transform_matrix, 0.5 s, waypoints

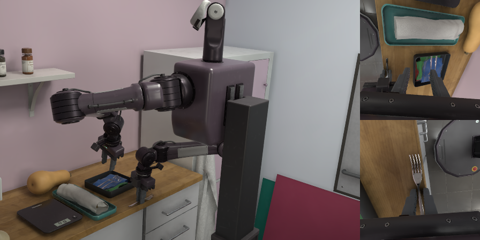R 347 40 894, 10 0 -100, -99 8 -9, 13. L 416 164 1073, 35 -17 -92, 94 3 35, 40. Base. Camera -739 1156 1708, 60 -75 -27, -77 -64 6
right matrix: -0.079 -0.992 0.095 0.347 -0.997 0.079 0.002 0.040 -0.010 -0.095 -0.995 0.894; gripper: 0.013
left matrix: 0.035 0.938 0.346 0.416 0.985 0.027 -0.173 0.164 -0.171 0.347 -0.922 1.073; gripper: 0.040
base: 0.000 0.000 0.000

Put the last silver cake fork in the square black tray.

right matrix: -0.079 -0.992 0.095 0.347 -0.997 0.079 0.002 0.040 -0.010 -0.094 -0.995 0.894; gripper: 0.003
left matrix: 0.035 0.938 0.346 0.417 0.985 0.027 -0.172 0.164 -0.171 0.347 -0.922 1.073
